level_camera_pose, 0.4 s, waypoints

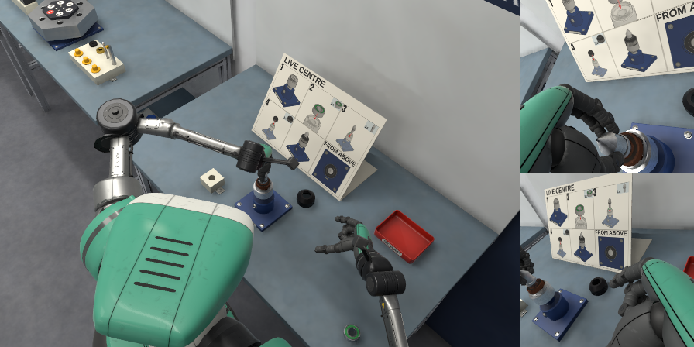R 172 970 574, -69 57 44, 54 1 84, 62, tips 15 -6 124, 15 99 125, 6 44 75, -10 40 66, -21 39 59. L 6 998 788, 0 100 1, -17 1 -98, 18, tips 15 -29 124, 23 -61 125, 6 -62 125, -10 -43 56, -22 -42 51. Base. Camera 1170, 0 78 62, 100 0 0
R543742394431557544554501584062t500500500i500500500m500500500r500500500l500500500 L501750447500600501483501402018t500500500i500500500m500500500r500500500l500500500 B500500500

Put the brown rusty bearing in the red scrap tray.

R539743401431557544554501584063 L500737452500600501470501404003t501475491i498513496m500512495l501500500
